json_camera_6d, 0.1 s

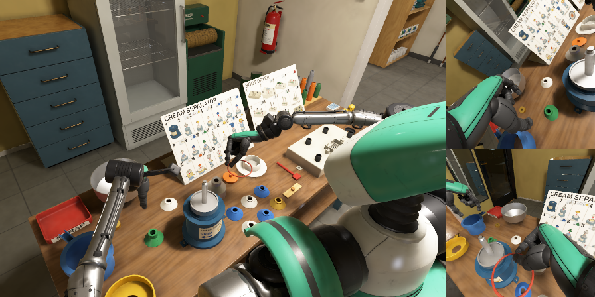R 23 46 893, -40 92 6, -83 -39 39, 0, tips 17 39 125, 16 53 126, 6 43 68, -10 41 61, -21 40 55. L -224 132 768, -6 77 64, 23 63 -74, 36, tips 15 -11 125, 15 -82 125, 6 -43 74, -10 -40 66, -22 -39 60. Camera 1586, 6 -77 -64
{"right": {"position": [0.023, 0.046, 0.893], "rotation": [-0.382, -0.107, -0.918, -0.835, -0.386, 0.392], "gripper": 0.000, "thumb": [0.017, 0.039, 0.125], "index": [0.016, 0.053, 0.126], "middle": [0.006, 0.043, 0.068], "ring": [-0.010, 0.041, 0.061], "little": [-0.021, 0.040, 0.055]}, "left": {"position": [-0.224, 0.132, 0.768], "rotation": [0.972, -0.105, 0.210, 0.228, 0.635, -0.738], "gripper": 0.036, "thumb": [0.015, -0.011, 0.125], "index": [0.015, -0.082, 0.125], "middle": [0.006, -0.043, 0.074], "ring": [-0.010, -0.040, 0.066], "little": [-0.022, -0.039, 0.060]}}

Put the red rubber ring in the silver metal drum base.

{"right": {"position": [-0.021, 0.045, 0.858], "rotation": [-0.381, -0.108, -0.918, -0.833, -0.390, 0.392], "gripper": 0.000, "thumb": [0.017, 0.043, 0.123], "index": [0.017, 0.049, 0.125], "middle": [0.006, 0.043, 0.068], "ring": [-0.011, 0.042, 0.060], "little": [-0.021, 0.040, 0.055]}, "left": {"position": [-0.224, 0.133, 0.768], "rotation": [0.972, -0.105, 0.210, 0.228, 0.635, -0.738], "gripper": 0.037, "thumb": [0.015, -0.011, 0.124], "index": [0.015, -0.082, 0.125], "middle": [0.006, -0.043, 0.074], "ring": [-0.010, -0.040, 0.066], "little": [-0.021, -0.039, 0.060]}}
